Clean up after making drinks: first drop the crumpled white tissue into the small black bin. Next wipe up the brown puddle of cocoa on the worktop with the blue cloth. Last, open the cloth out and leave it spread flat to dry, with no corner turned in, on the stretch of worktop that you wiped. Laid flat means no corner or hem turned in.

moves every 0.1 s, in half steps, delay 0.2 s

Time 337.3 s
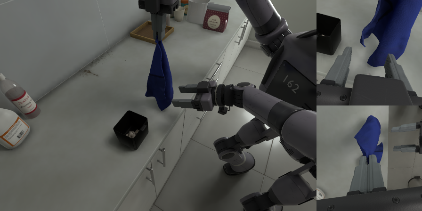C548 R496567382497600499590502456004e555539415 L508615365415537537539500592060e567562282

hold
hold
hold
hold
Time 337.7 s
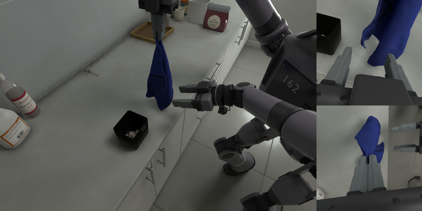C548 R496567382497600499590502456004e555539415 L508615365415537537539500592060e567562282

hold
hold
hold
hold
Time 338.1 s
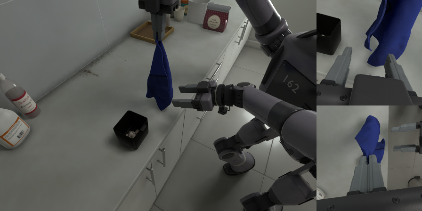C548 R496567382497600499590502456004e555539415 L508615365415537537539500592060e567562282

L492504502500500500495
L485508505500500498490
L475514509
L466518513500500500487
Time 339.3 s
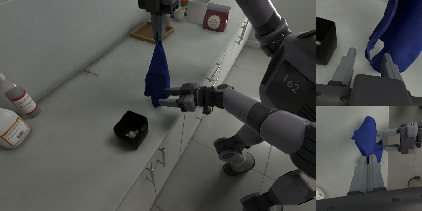C548 R496567382497600499590502456004e555539415 L496621370415538537540500592047e564570288

L500500500500498500460
L500500500500500500460
hold
L500500498500500500460
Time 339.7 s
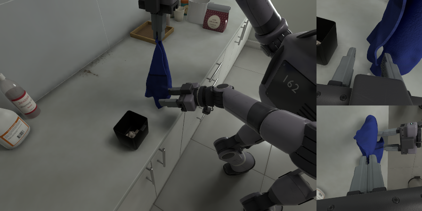C548 R496567382497600499590502456004e555539415 L496621370415538536539500592047e564570289

L500500500500500500489
L500500500
hold
hold
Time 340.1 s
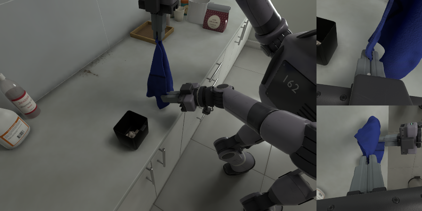C548 R496567382497600499590502456004e555540415 L496621370415538536539500592005e564570288

hold
hold
hold
hold
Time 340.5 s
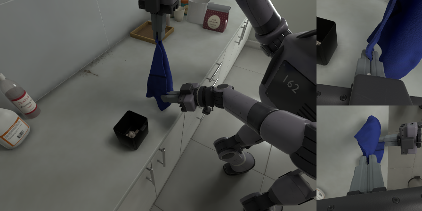C548 R496567382497600499590502456004e555539415 L496621370415538536539500592005e564570288

hold
hold
hold
hold
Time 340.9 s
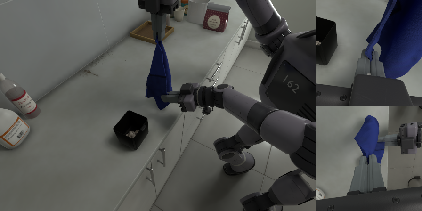C548 R496567382497600499590502456004e555539415 L496621370415538536539500592005e564570288

hold
hold
hold
hold
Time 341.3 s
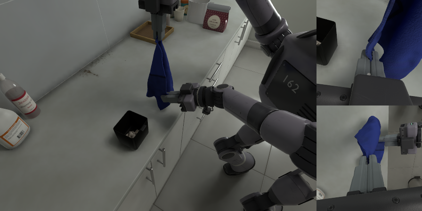C548 R496567382497600499590502456004e555539415 L496621370415538536539500592005e564570288

hold
hold
hold
hold
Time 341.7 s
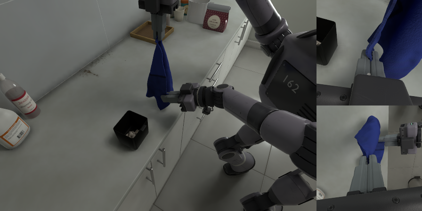C548 R496567382497600499590502456004e555539415 L496621370415538536539500592005e564570288

hold
hold
hold
hold
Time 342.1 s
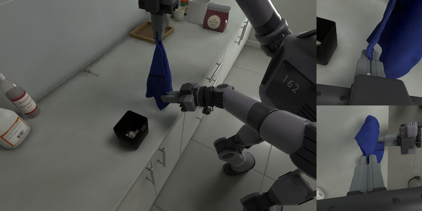C548 R496567382497600499590502456004e555539415 L496621370415538536539500592005e564570288

hold
hold
hold
hold
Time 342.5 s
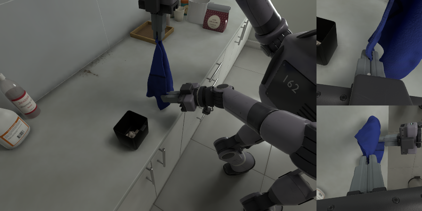C548 R496567382497600499590502456004e555539415 L496621370415538536539500592005e564570288

hold
hold
hold
hold
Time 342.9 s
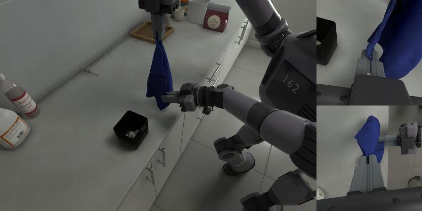C548 R496567382497600499590502456004e555539415 L496621370415538536539500592005e564570288

hold
hold
hold
hold
